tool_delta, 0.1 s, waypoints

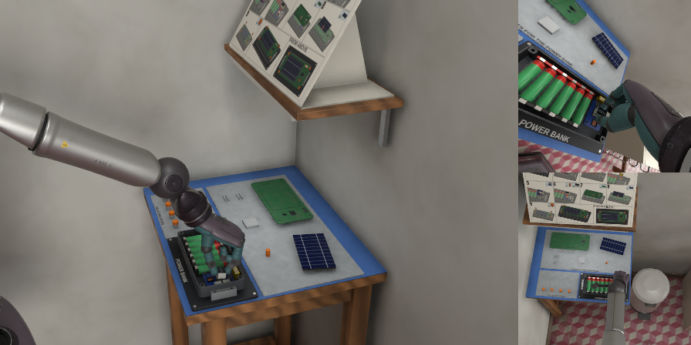R -73 728 967, -7 99 -12, 96 10 27, 4, tips 16 33 125, 16 60 126, 7 44 68, -10 41 61, -21 40 55. Base. Camera 771, 0 47 89, 100 0 0

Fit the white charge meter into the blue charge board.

R499499503497500494496t501507498i501494499m500500500r500499500l500500501 B500500500
